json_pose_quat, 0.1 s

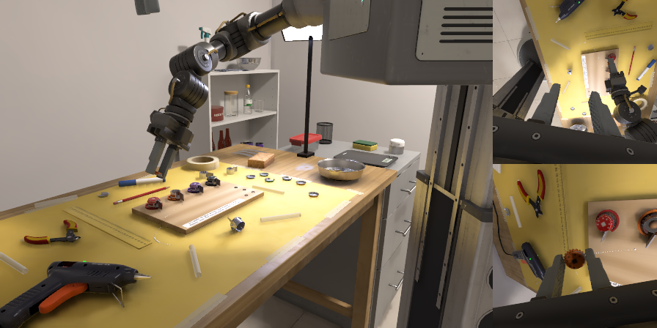R 489 -204 114, 33 43 -84, -38 -75 -53, 31. L 441 -29 441, -10 -11 -99, 50 -87 5, 42. Base. Camera 291 580 357, -1 -96 -28, -100 1 0
{"right": {"position": [0.489, -0.204, 0.114], "rotation": [0.259, -0.930, 0.236, -0.110], "gripper": 0.031}, "left": {"position": [0.441, -0.029, 0.441], "rotation": [0.041, 0.964, 0.255, -0.060], "gripper": 0.042}, "base": [0.000, 0.000, 0.000]}

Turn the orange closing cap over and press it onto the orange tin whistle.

{"right": {"position": [0.472, -0.269, 0.078], "rotation": [0.061, -0.962, 0.263, -0.025], "gripper": 0.026}}
